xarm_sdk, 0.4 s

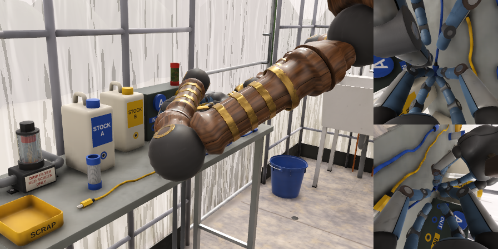R 653 56 83, 50 75 -44, 76 -13 63, 38, tips 0 -29 178, 28 0 179, 0 28 179, -28 0 178. L 683 133 61, 58 -28 -76, -79 -40 -46, 9, tips 0 17 176, 17 -2 176, 2 -11 175, -11 1 175. Base. Camera -87 1067 462, 57 -77 -29, -80 -60 2
right.set_servo_cartesian([652.8, 56.4, 83.3, 124.8, -39.4, 122.4])
right.set_gripper_position(163)
right.move_thumb(0.0, -28.9, 178.5)
right.move_index(28.2, -0.2, 178.7)
right.move_middle(0.0, 28.2, 178.7)
right.move_ring(-28.5, 0.3, 178.5)
left.set_servo_cartesian([682.8, 133.0, 61.2, -149.1, -27.1, -78.2])
left.set_gripper_position(38)
left.move_thumb(0.0, 17.1, 175.7)
left.move_index(16.6, -1.7, 175.7)
left.move_middle(1.8, -11.3, 175.4)
left.move_ring(-10.8, 1.0, 175.2)
base.move(0.0, 0.0, 0.0)

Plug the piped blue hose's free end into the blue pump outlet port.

right.set_servo_cartesian([657.0, 66.7, 55.7, 124.8, -39.4, 122.4])
right.set_gripper_position(164)
right.move_thumb(0.0, -29.0, 178.5)
right.move_index(28.4, -0.2, 178.7)
right.move_middle(0.0, 28.6, 178.9)
right.move_ring(-28.8, 0.3, 178.6)
left.set_servo_cartesian([682.5, 133.0, 61.1, -149.2, -27.1, -78.2])
left.set_gripper_position(0)
left.move_thumb(1.0, 9.0, 170.9)
left.move_index(1.7, 6.2, 165.8)
left.move_middle(-3.2, -2.3, 170.4)
left.move_ring(-0.6, -4.9, 169.2)
